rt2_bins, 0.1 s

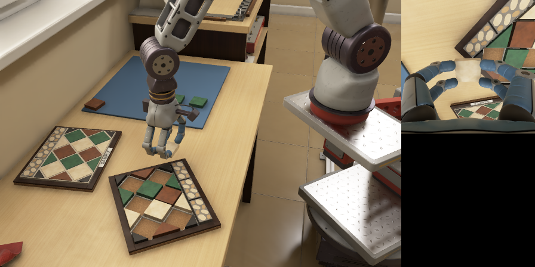R 804 -85 58, -1 0 -100, 76 64 -1, 39, tips 18 -28 130, 18 27 130, -18 27 130, -18 -28 130. Base. Camera 1085 645 670, -37 -72 -59, -89 46 0

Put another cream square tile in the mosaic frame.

0 137 137 125 128 128 127 206 128 128 128 128 128 128 128 128 128 128 128 128 128 128 128
